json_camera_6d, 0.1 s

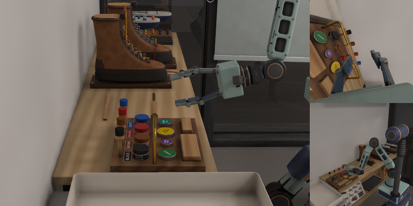R 72 -40 1441, -98 20 7, -21 -91 -36, 70. Base. Camera 687, 1 -93 -37
{"arm": {"position": [0.072, -0.040, 1.441], "rotation": [0.006, 0.364, -0.931, -0.209, -0.910, -0.358], "gripper": 0.070}, "base": [0.000, 0.000, 0.000]}

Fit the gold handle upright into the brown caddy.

{"done": true}
